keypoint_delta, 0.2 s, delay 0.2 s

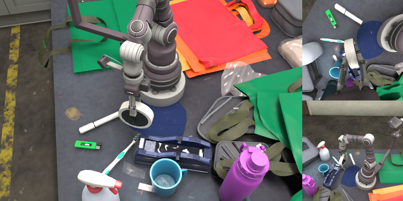R -40 600 432, -1 100 0, 28 0 96, 23. Camera 777, 0 80 60, 100 0 0

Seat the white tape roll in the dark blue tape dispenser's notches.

R597494445511501520494501478
